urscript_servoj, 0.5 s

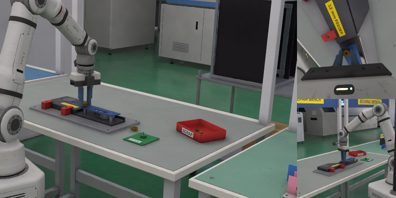R joints -26 15 112 0 54 117, 469 200 68, -1 -1 -100, 100 -2 -1, 23. Torso joints 385. Camera -448 -1467 592, 57 78 -25, 81 -58 5
servoj([-0.4572, 0.2589, 1.9525, -0.0029, 0.9413, 2.0476])
rq_move(201)
set_torso([0.385])

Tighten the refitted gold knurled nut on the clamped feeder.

servoj([-0.4557, 0.2631, 1.9475, 0.0066, 0.9509, 2.9199])
rq_move(178)
